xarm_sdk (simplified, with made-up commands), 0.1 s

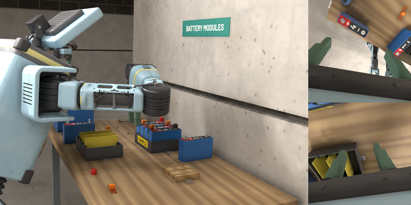R 435 -213 159, -1 0 -100, -28 -96 0, 55. L 426 384 321, 0 0 -100, 0 -100 0, 110. Base. Camera -476 -1334 495, 66 73 -17, 74 -67 3
right.set_servo_cartesian([434.9, -213.0, 158.8, 179.8, 0.6, -16.0])
right.set_gripper_position(427)
left.set_servo_cartesian([425.9, 384.2, 321.0, 179.9, -0.1, 0.0])
left.set_gripper_position(850)
base.move(0.0, 0.0, 0.0)

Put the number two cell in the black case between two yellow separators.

right.set_servo_cartesian([478.7, -255.8, 157.5, 179.9, 0.1, -15.5])
left.set_servo_cartesian([426.0, 383.9, 321.3, 180.0, -0.1, 0.0])
